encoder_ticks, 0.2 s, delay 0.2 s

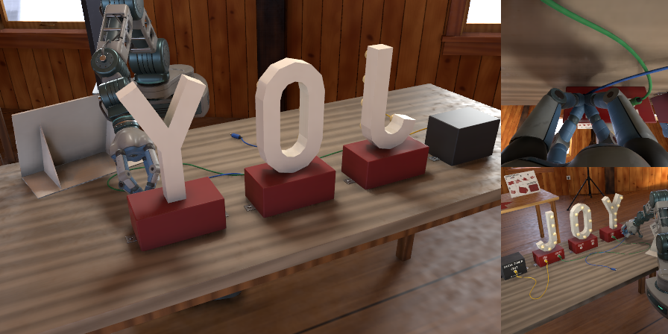R joints 117 -14 35 102 -19 1 -65, -41 -720 52, 17 -68 -71, 81 -32 50, 2, tips 0 -11 156, 12 0 156, 0 10 155, -11 0 156. Torso joints 536. Base. Camera 59 -1667 599, 14 87 -47, 98 -17 -3
3380,1894,2452,3207,1832,2062,1313,2,0,-11,156,12,0,156,0,10,155,-11,0,156,536,0,0,2048

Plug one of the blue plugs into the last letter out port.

3377,1894,2457,3199,1832,2063,1314,0,0,-5,153,1,0,150,0,-1,150,0,0,150,536,0,0,2048
